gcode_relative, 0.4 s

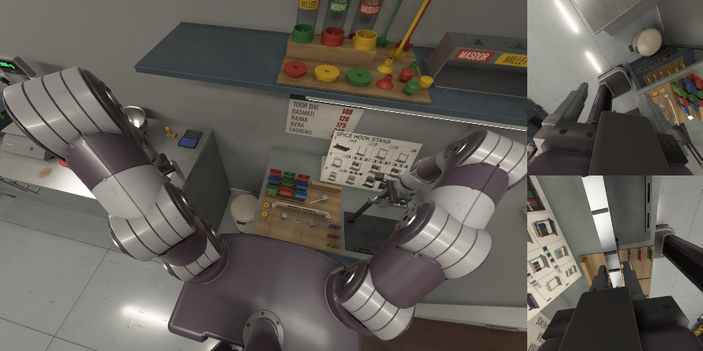R 440 -370 268, 0 7 -100, -100 -5 0, 30. L 254 421 392, 0 1 -100, 76 -65 0, 94. Base. Camera 10 16 981, 52 13 -85, 24 -97 0

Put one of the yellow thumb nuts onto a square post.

T1 G91 G1 X-4.1 Y26.8 Z57.3 A0.0 B-0.1 C9.4 S39.6
T2 G91 G1 X-0.2 Y-0.3 Z0.1
